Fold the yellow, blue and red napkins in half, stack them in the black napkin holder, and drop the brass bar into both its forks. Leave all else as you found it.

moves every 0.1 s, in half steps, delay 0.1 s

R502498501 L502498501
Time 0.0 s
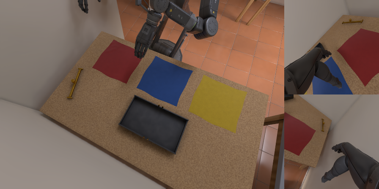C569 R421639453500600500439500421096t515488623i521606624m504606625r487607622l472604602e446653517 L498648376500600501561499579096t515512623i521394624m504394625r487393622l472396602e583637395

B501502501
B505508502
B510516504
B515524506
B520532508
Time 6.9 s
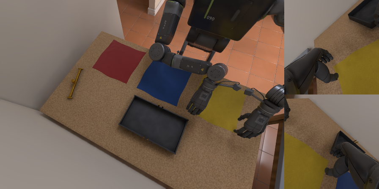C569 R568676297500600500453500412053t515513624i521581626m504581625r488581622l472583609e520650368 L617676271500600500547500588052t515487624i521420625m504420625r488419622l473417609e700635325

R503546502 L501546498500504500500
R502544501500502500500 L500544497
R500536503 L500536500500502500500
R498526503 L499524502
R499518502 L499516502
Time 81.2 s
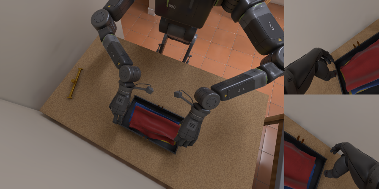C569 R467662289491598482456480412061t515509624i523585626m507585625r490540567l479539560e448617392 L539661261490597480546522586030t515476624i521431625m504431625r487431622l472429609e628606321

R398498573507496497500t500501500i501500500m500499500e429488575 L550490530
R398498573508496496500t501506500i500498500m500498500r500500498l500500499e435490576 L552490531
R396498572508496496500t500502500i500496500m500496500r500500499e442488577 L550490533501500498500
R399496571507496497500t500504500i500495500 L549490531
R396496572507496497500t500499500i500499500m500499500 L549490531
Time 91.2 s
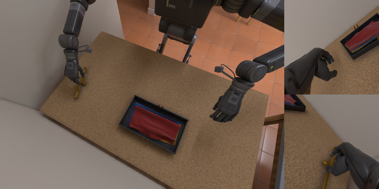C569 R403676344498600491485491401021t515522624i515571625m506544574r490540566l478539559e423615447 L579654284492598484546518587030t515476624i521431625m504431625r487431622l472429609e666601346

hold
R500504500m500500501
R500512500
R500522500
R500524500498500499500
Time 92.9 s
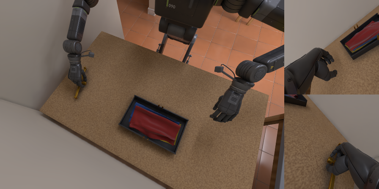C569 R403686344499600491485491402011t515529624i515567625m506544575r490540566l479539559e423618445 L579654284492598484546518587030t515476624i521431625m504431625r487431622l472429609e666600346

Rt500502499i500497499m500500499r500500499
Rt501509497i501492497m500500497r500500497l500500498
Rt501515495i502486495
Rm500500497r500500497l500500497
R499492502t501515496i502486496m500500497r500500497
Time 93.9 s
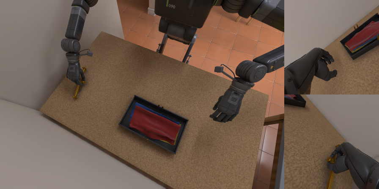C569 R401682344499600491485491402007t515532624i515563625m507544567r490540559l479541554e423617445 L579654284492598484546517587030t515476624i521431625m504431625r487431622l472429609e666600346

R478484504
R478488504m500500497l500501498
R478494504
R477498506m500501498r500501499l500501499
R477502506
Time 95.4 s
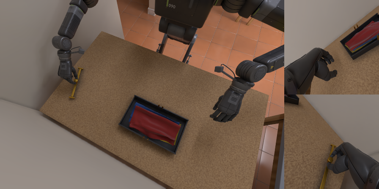C569 R392680346499600491485491402009t515532624i515565625m507545563r490543556l478542551e423617443 L579654284492598484546518587030t515476624i521431625m504431625r487431622l472429609e666600346

Rt500494500i500504500m500500502r500499502l500499501
Rt500490500i500508500m500499505r500498504l501498503
Rm500500506r501497505l501498506
Rm500500506r500499506
Rm500500506l500500503
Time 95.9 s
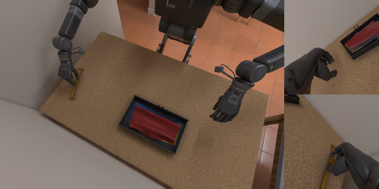C569 R392681345499600491485491402021t515522624i515572625m507545568r490540560l479540555e423617443 L579654284492598484546518587030t515476624i521431625m504431625r487431622l472429609e666600346

Rt500498501i500501501m499499505r500500504l500500502
R499488502r500500502l500500502
R499476502t500498500i500502500r500500502
R497466500503504500500m500500501
R494466501507510497500
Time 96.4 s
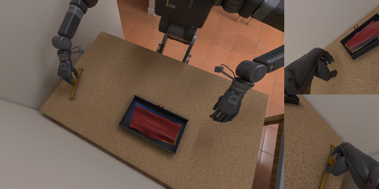C569 R392678345499600491485491402024t515520624i515574626m506544574r490541565l478540559e423616444 L579654284492598484546518587030t515476624i521431625m504431625r487431622l472429609e666600346

R490472500509514497500
R488478499511516498500
R491486499510516500500
R493490500508512499500l501499501
hold
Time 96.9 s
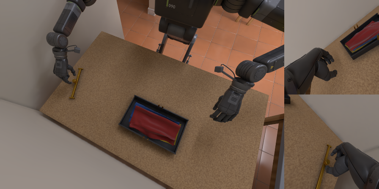C569 R389673345500600498474498404025t515519624i515575625m506544574r490541566l478540559e423613441 L579654284492598484546518587030t515476624i521431625m504431625r487431622l472429609e666600346

R499496502
R500498503500502500500
hold
hold
R500498500
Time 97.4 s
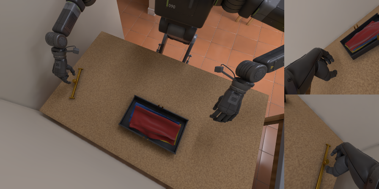C569 R389673346501600500471500404025t515519624i515575625m506544574r490540566l479539560e423613441 L579654284492598484546518587030t515476624i521431625m504431625r487431622l472429609e666600346

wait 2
Rt500499500i500501500
Rt500494501i501507501m500500507
Rt499484502i501517502m499510530
Rt500475500i505525499m499538546
Rt500476498i504521498m498559540
Ri507513497m501545520
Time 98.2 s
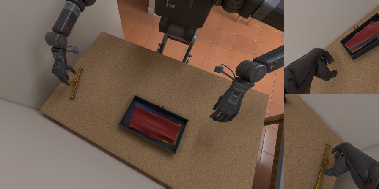C569 R389673346500600500471500404067t515499625i518597626m505565616r490540566l479539560e423613440 L579654284492598484546518587030t515476624i521431625m504431625r487431622l472429609e666600346

Rt500493498m502526502
Rm502511499
hold
Rt500507501i500493501m500496500
Rt500513501i500487501m500488500
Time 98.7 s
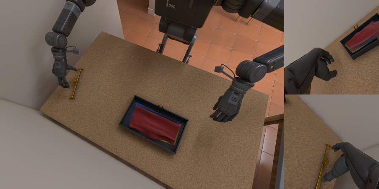C569 R389673346500600500471500404096t515488623i524605624m506606625r490540566l479539560e423613440 L579654284492598484546518587030t515476624i521431625m504431625r487431622l472429609e666600346

Rt500516501i500485501m500488500
Rt500514500i500486500m500488500
Rt500513500i500487500m500488500
Rt500514500i500487500m500488500
Rt500506500i500495500m500488500
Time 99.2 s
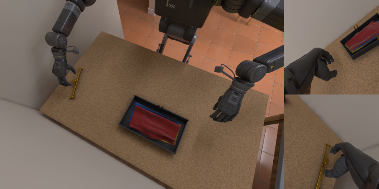C569 R389673346500600500471500404058t515511624i524582625m506586625r490540566l479539560e423613440 L579654284492598484546518587030t515476624i521431625m504431625r487431622l472429609e666600346

Rt500504500i500495500m500495500
Rt500502500m500495500
Rt500503500m500499500l500500499
Rt500501500m500498500
Rt500503500i500498500m500498500
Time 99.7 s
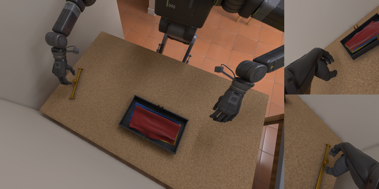C569 R389673346500600500471500404043t515518624i524575625m506576625r490540566l479539559e423613440 L579654284492598484546518587030t515476624i521431625m504431625r487431622l472429609e666600346

Rt500509499i499495500m500495499r500500498l500501498
Rt500501500i499500500m500499500r500500501l500500501
Rt500498500i500502500m500501500r500500501l500500501
hold
hold
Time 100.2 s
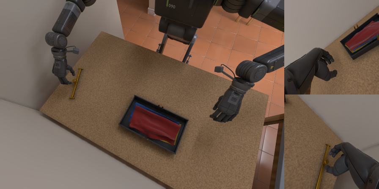C569 R389673346500600500471500404041t515519624i524575625m506575625r490540566l478539560e423613440 L579654284492598484546518587030t515476624i521431625m504431625r487431622l472429609e666600346

hold
R499508502
R499520502
R499530502
R500532500e501504491
R500530500e501504491
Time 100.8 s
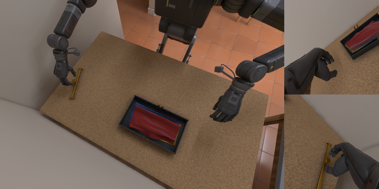C569 R389678346501600500472500404041t515519624i524575625m506575625r490540566l478539560e423615439 L579654284492598484546517587030t515476624i521431625m504431625r487431622l472429609e666601346

R500524500e502508494
R502514501
hold
hold
Rt500502500i500498500m500498500
Rt500508500i500492500m500492500
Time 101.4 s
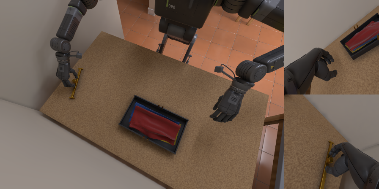C569 R389682345500600500471500404041t515519624i524575625m506575625r490540566l478539560e423616439 L579654284492598484546518587030t515476624i521431625m504431625r487431622l472429609e666601346

Rt500512500i500488500m500488500
Rt500511500i500488500m500488500
Rt500510500m500495500
Rt500503500i500495500m500495500
Rt500502499i499498499m500498499
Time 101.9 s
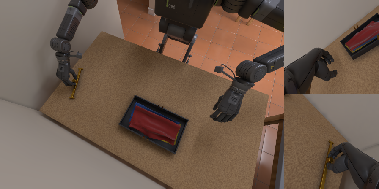C569 R389681346500600500471500404016t515531625i524562626m506561626r490540566l478539560e423616439 L579654284492598484546518587030t515476624i521431625m504431625r487431622l472429609e666601346

Rt501510497i499494498m500495498r500500498l501501498
Rt502518493i498491496m499492496r500500497
Rt502519493i499490496r500500497l501500497
R499494502t502520493i498489497m500491497r500500497l501500497
R499484502i498488497r500500497
R500470500r500500497l500500498
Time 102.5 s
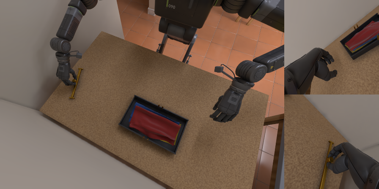C569 R388681346501600500471500404013t515532624i524561625m506560625r490540562l479540556e423616439 L579654284492598484546517587030t515476624i521431625m504431625r487431622l472429609e666601346

R502450501499498502500t502517494i498489496m499493496r500500497l500500498
R502438501t502519493m499491496l500500498
R502438501r500501497l500501498
R503452500t502520493i498489496m500492496l500501498
R502472501
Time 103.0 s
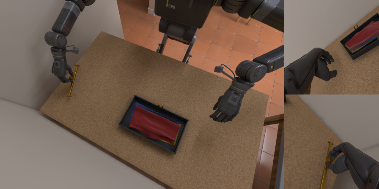C569 R388670346500600500472500404013t515532624i524561625m506559625r490541558l479541552e422612441 L579654284492598484546518587030t515476624i521431625m504431625r487431622l472429609e666601346

Rr499501499l500501499
R502494501
hold
Rm500492497r500501499
hold
hold
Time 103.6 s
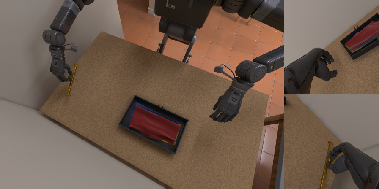C569 R388669346500600500472500404013t515532624i524561625m506559625r490542556l478542551e422611441 L579654284492598484546517587030t515476624i521431625m504431625r487431622l472429609e666601346

R509490497500502500500
R518482491
R533470484500504500500
R545462478500504500500
R561454469500506500500
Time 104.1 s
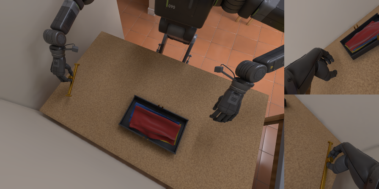C569 R392666343500600500471500404013t515532624i524561625m506560625r490542556l478542551e422610440 L579654284492598484546517587030t515476624i521431625m504431625r487431622l472429609e666601346

R572448463500506500500e501480481
R587450456500508500500e502478472
R595460451500508500500e505482462
R603476447500508500500e509494452
R604488445500510500500e513502446
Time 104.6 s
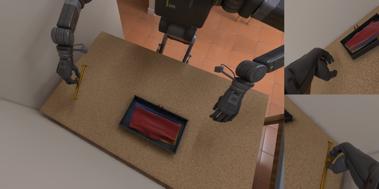C569 R411657333500600500465500406013t515532624i524561625m506560625r490542556l478542551e423606433 L579655284492598484546517587030t515476624i521431625m504431625r487431622l472429609e666601346

R605494444498510499500e516502438
R606498445498510499500e521502432
R605498447499510502500e526502428
R606496445499510502500e533502421
R606496445499510502500
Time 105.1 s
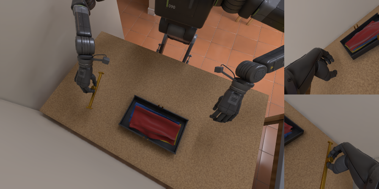C569 R436656319500600499457499410013t515532624i524561625m506560625r490542556l478542551e428607417 L579654284492598484546517587030t515476624i521431625m504431625r487431622l472429609e666601346

R608496443498510499500
R604498445500510500500
R604498445500510500500e559500415
R605498447499508502500e565498416
R605496447497508500500e572500421
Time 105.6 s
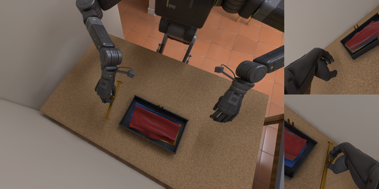C569 R461657305499600499450499413013t515532624i524561625m506560625r490542556l478542551e441608397 L579655284492598484546517587030t515476624i521431625m504431625r487431622l472429609e666601346

R604496445497510500500e581502422
R604496445498510499500e589502425
R603498447500510500500e596498428
R605496447498510499500e603494433
R601496449499510502500
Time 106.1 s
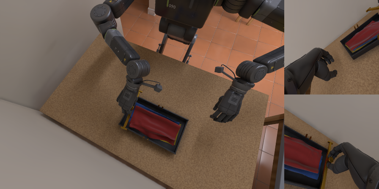C569 R486657291499600499443499418013t515532624i524561625m506560625r490542556l478542551e462608379 L579655284492598484546517587030t515476624i521431625m504431625r487431622l472429609e666601346

R594496453497508500500
R579496460497506500500
R564496467498506499500
R546496476
R532496486500504500500
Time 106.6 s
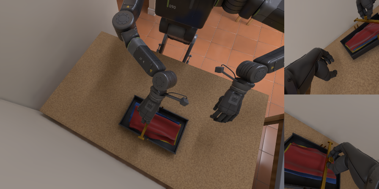C569 R506657280499600498438498421013t515532624i524561625m506560625r490542556l478542551e485608370 L579655284492598484546517587030t515476624i521431625m504431625r487431622l472429609e665601346

R515496496
hold
hold
hold
hold
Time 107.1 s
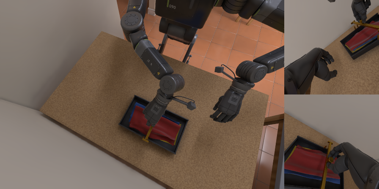C569 R509658278499600499437498422013t515532624i524561625m506560625r490542556l478542551e488607369 L579655284492598484546517587030t515476624i521431625m504431625r487431622l472429609e665601346

hold
R498494503
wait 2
R499504504497500500500t502519494i498488496m499491496
R498514506
R498522506497500500500
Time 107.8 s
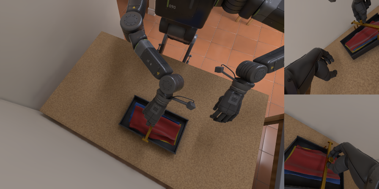C569 R509659278499600498437497422013t515532624i524561625m506559625r490542556l478542551e487609370 L579655284492598484546517587030t515476624i521431625m504431625r487431622l472429609e665601346

R498524506
R499524504499500502500
R499526504
R500524503
R499522502
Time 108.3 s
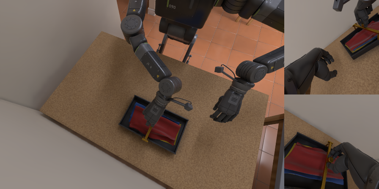C569 R509666279498600497437496422013t515532624i524561626m505559625r490542556l478542551e488612370 L579655284492598484546517587030t515476624i521431625m504431625r487431622l472429609e665601346

R498522503
R498520503e509506501
R499510504e506498499
hold
hold
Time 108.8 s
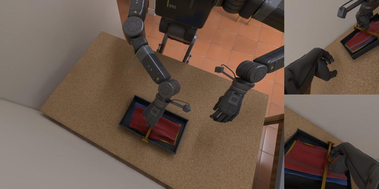C569 R509671279498600497437496422013t515532624i524561626m505559625r490542556l478542551e489614370 L579655284492598484546517587030t515476624i521431625m504431625r487431622l472429609e665601346

R499494502
hold
hold
R499498504t501510497i499494498m500496498
Rt499500500i500499500m500499500
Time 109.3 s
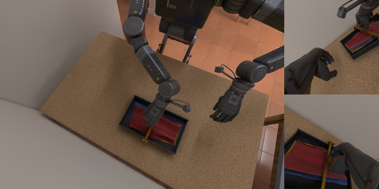C569 R509671278498600497437496422013t515532624i524561626m505559625r490542556l478542551e489614370 L579655284492598484546517587030t515476624i521431625m504431625r487431622l472429609e665601346

R498496503t500499500i500501500m500501500
Rt500499500i500502500m500502500
Rt500499500i500502500m500502500
Rt500498500i500503500m500503500
Rt500492500i500508500m500509500r500500503l500499502
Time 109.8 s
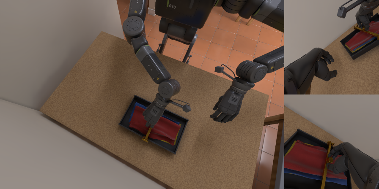C569 R509671278498600497437496422019t515529624i524564626m505562625r490542556l478542551e489614370 L579655284492598484546518587030t515476624i521431625m504431625r487431622l472429609e665601346

Rm501509500r500499504l501497503
Rt500495500m501507500r500497504l501498505
Rr500499505l500499503
Rr500499505l500500502
Rr500500504l500500502
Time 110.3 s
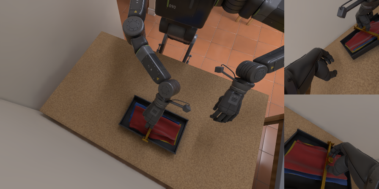C569 R509671278498600497437496422034t515522624i524572626m506571625r490540563l478539556e489614370 L579655284492598484546517587030t515476624i521431625m504431625r487431622l472429609e665601346

R500492503
R500480503r500500502l501500502
R498460503r500500501
R494440508l500500502
R482432522t500498500i499502500m500503500l500500501
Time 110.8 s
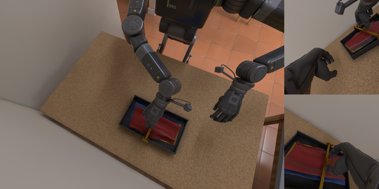C569 R509665279498600497437496422035t515522624i524572626m506571625r490540566l479539559e487611370 L579655284492598484546517587030t515476624i521431625m504431625r487431622l472429609e665601346

R463434540500496500500
R442446559500494500500t500496500i500504500m500504500
R431456571500492500500m500503500e385478542
R426464578501492498500t500496500i500504500m500504500
R426466578501492498500t500496500i500503500
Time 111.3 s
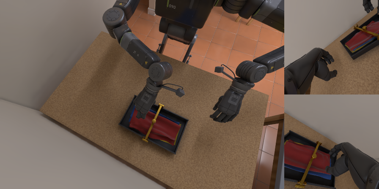C569 R496652292498600496441496419044t515518624i524576626m506577625r490540566l478539559e464606378 L579655284492598484546517587030t515476624i521431625m504431625r487431622l472429609e665601346

R431468574501494498500t500496500i500504500m500503500
R436470568500494500500t501497500m500503500
R450476555t501497500i500503500m500503500
R463482540502496501500
R478488524
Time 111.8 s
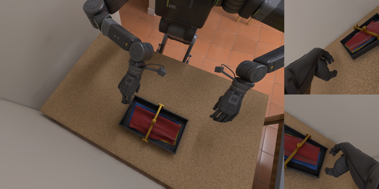C569 R483646306498600496444496417053t515513624i524581626m506581625r490540566l478539559e447604390 L579654284492598484546518587030t515476624i521431625m504431625r487431622l472429609e666601346

hold
hold
hold
R498498503
hold
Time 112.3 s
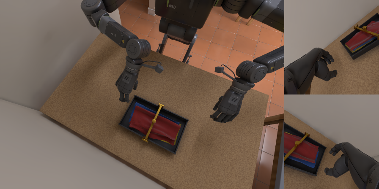C569 R482646307498600497445496417054t515512624i524581626m506581625r490540566l478539559e445604391 L579655284492598484546517587030t515476624i521431625m504431625r487431622l472429609e666601346

hold
hold
hold
hold
hold
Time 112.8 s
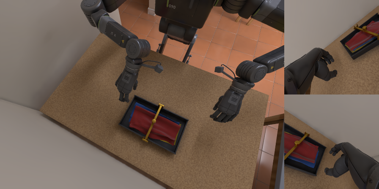C569 R482646307498600497445496417054t515512624i524581626m506581625r490540566l478539559e445604391 L579655284492598484546517587030t515476624i521431625m504431625r487431622l472429609e666601346

hold
hold
hold
hold
hold
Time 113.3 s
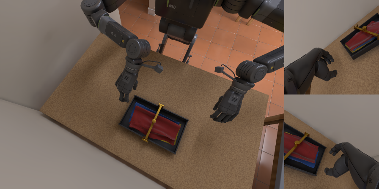C569 R482646307498600497445496417054t515512624i524581626m506581625r490540566l478539559e445604391 L579655284492598484546517587030t515476624i521431625m504431625r487431622l472429609e666601346

done
